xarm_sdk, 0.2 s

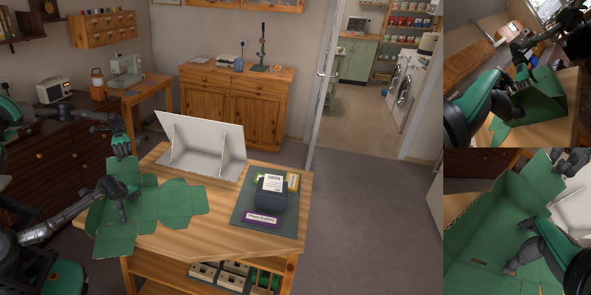R 559 -54 14, 10 3 -99, 3 100 3, 96, tips 15 -13 123, 21 106 124, 4 106 125, -13 107 122, -28 104 102. L 523 96 124, 17 -51 -85, -18 83 -53, 11, tips 16 -26 105, 19 -60 102, 6 -45 72, -10 -40 63, -21 -40 57. Base. Camera 801 -950 791, 11 86 -49, 99 -11 3
right.set_servo_cartesian([559.2, -54.2, 13.7, 178.0, 5.9, 178.3])
right.set_gripper_position(850)
right.move_thumb(15.2, -12.6, 122.8)
right.move_index(21.1, 105.9, 124.1)
right.move_middle(4.1, 106.3, 124.8)
right.move_ring(-12.5, 106.7, 121.6)
right.move_little(-28.1, 104.4, 102.2)
left.set_servo_cartesian([523.1, 96.3, 124.1, -147.8, 2.8, -165.7])
left.set_gripper_position(102)
left.move_thumb(16.1, -26.1, 105.3)
left.move_index(18.8, -60.4, 102.1)
left.move_middle(6.4, -44.7, 72.2)
left.move_ring(-9.7, -40.4, 62.7)
left.move_little(-20.9, -39.7, 56.6)
base.move(0.0, 0.0, 0.0)

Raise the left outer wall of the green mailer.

right.set_servo_cartesian([559.5, -55.2, -12.2, 179.1, 4.3, 177.6])
right.set_gripper_position(787)
right.move_thumb(24.1, 6.9, 127.6)
right.move_index(21.1, 105.6, 124.2)
right.move_middle(1.9, 101.1, 127.2)
right.move_ring(-12.6, 106.7, 121.6)
left.set_servo_cartesian([528.1, 65.0, 118.6, -151.6, 2.9, -165.9])
left.set_gripper_position(0)
left.move_thumb(19.1, -44.1, 99.3)
left.move_index(20.1, -53.8, 100.8)
left.move_middle(6.4, -44.7, 69.2)
left.move_ring(-9.7, -40.4, 60.4)
left.move_little(-20.9, -39.7, 54.6)
